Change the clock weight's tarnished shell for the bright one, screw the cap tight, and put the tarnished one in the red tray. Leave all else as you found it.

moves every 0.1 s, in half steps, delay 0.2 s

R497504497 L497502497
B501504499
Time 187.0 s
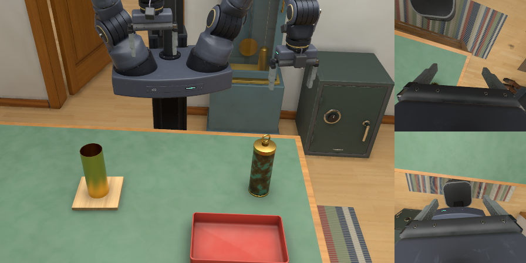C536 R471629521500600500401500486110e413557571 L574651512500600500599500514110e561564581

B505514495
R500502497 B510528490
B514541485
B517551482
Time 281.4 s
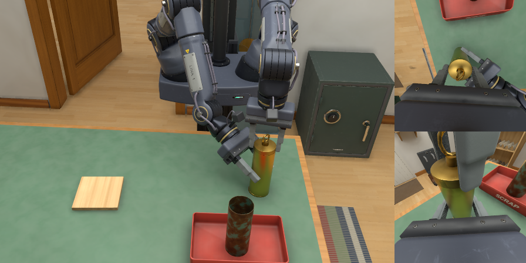C536 R549681446566547441433500426055e492589520 L546659448500600500403500526056e556586524

L500502503500612500500
L500502503499614498500
L498502501499610498500
L498502501500612500500
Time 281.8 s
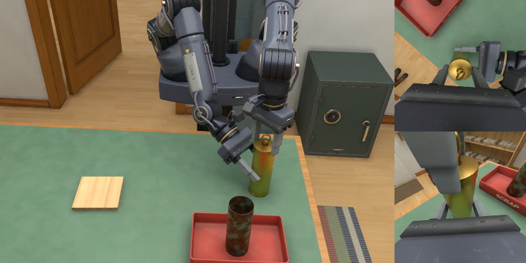C536 R549681446566547441433500426055e492589520 L546659448500600500444500583056e559585524

L498502501500614500500
L498502501500614500500
L498502501500612500500
L498502501500614500500
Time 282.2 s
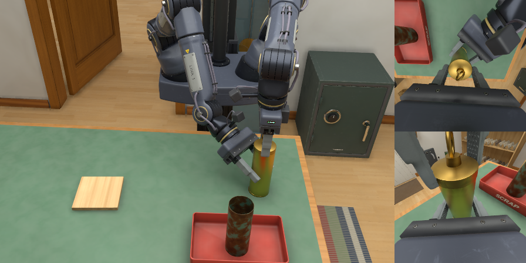C536 R549681446566547441433500426055e492589520 L546659448500600500520500598056e563585523

L498502501500612500500
L498502501500612500500
L498502501500612500500
L498502501500614500500
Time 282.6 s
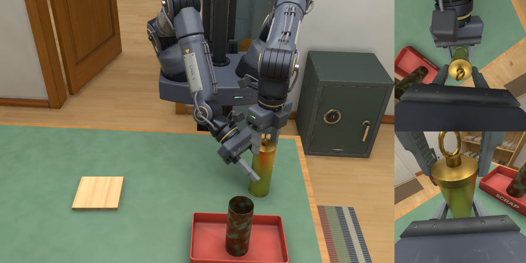C536 R549681446566547441433500426055e492589520 L546659448500600500584500554056e568586522

L498502501500612500500
L498502501500614500500
L498502501500612500500
L498502501500610500500
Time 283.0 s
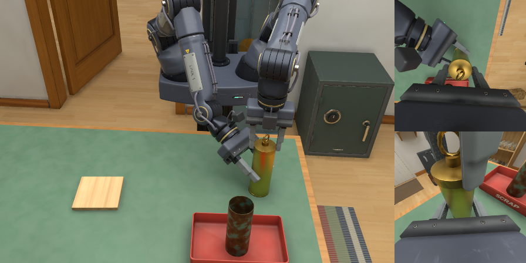C536 R549681446566547441433500426055e492589520 L546659448500600500594500466056e573587520

L498502501500612500500
L498502501500614500500
L498502501500612500500
L498502501500612500500
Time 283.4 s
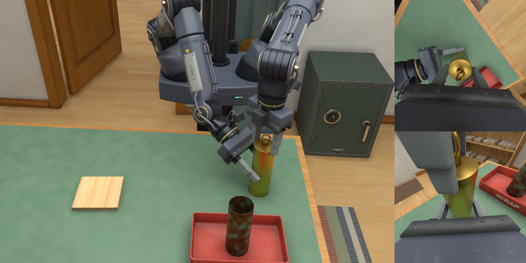C536 R549681446566547441433500426055e492589520 L546659448500600500541500409056e576588519

L498502501500612500500
L498502501500614500500
L498502501500614500500
L498502501500612500500
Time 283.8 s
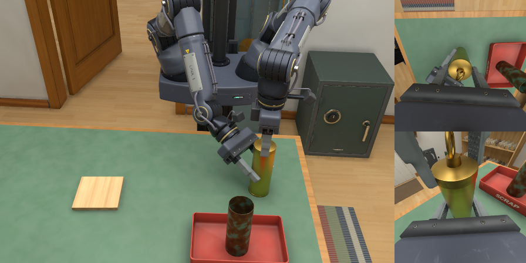C536 R549681446566547441433500426055e492589520 L546659448500600500473500404056e579590518

L498502501500610500500
L498502501500604500500
L498502501500590500500
L498502501500576500500
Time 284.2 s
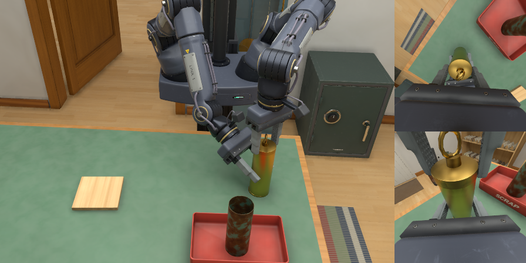C536 R549681446566547441433500426055e492589520 L546659448500600500412500452056e582592517

L498502501500566500500
L498502501500558500500
L500502503500550500500
L500502503500542500500
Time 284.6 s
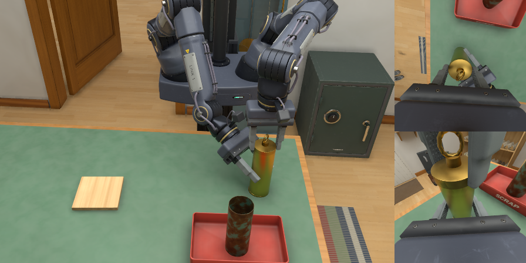C536 R549681446566547441433500426055e492589520 L546659448500600500400500501056e583593516

L500502503500538500500
L500502503500528500500
L498502501500516500500
hold
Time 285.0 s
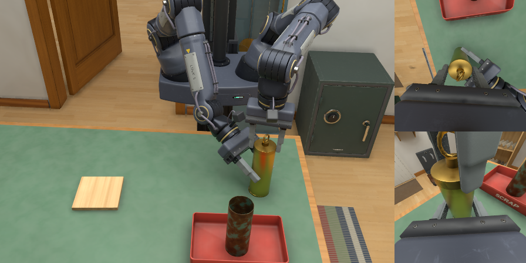C536 R549681446565547440432500427055e493589520 L546660448500600500404500528058e584594516

hold
R498500501500500500500
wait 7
R498500501500500500535 L500502503499502498515
hold
hold
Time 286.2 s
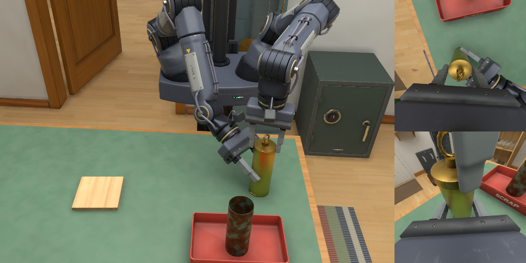C536 R549681446565547440432500427055e493589520 L546660448500600500405500531057e584594516

hold
L497500503
hold
hold
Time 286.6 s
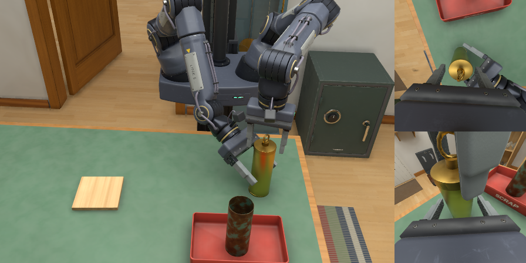C536 R549681446565547440432500427090e493588520 L547660448500600500405500531072e585594516

R494500508 L497494503
R488498513500498500500 L497486503
R473486523 L497466503
R459474535 L497448503500498500500
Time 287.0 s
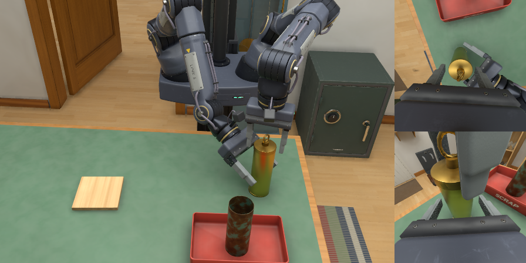C536 R549681446565547440432500427090e492588520 L547659448500600500405500531072e585594516

R445462549 L500428506500490500500
R436456560 L505414512500482500500
R437456559 L522422532500478500500
R445462552 L537446555500476500500
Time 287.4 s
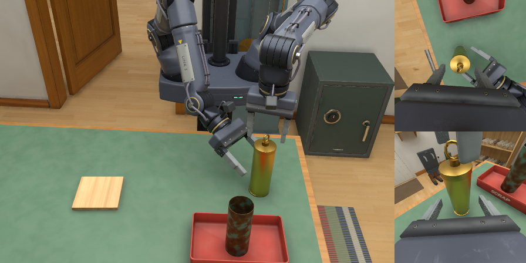C536 R541676453565547440432500426090e487582524 L546649448500600500404500529072e583591518

R460472539 L547472565500478500500
R474482525 L543486560500482500500
R485492513 L532494547500486500500
L519498531502492499500
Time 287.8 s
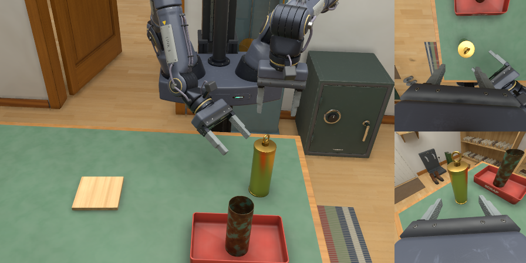C536 R530668463565547440432500426090e477572533 L553637457500600499401500513072e590581527

L509500516502496499500
L502500509
hold
hold
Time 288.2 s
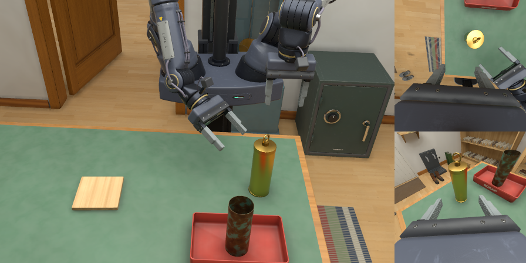C536 R529666465565547440432500426090e475571534 L558636464500600500400500506072e595576533

hold
hold
hold
hold
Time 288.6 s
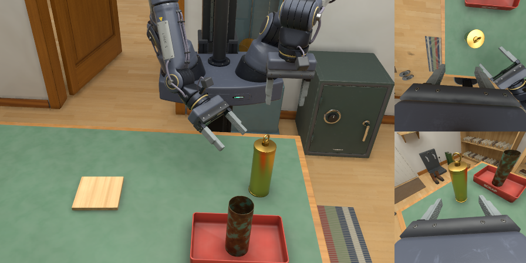C536 R529666465565547441432500426090e475571534 L559636464500600500400500506072e595576533

hold
hold
hold
hold
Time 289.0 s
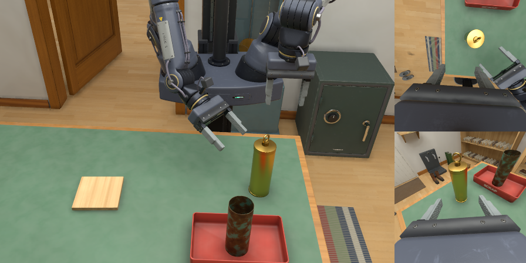C536 R529666465565547441432500426090e475571534 L559636464500600500400500506072e595576533

done
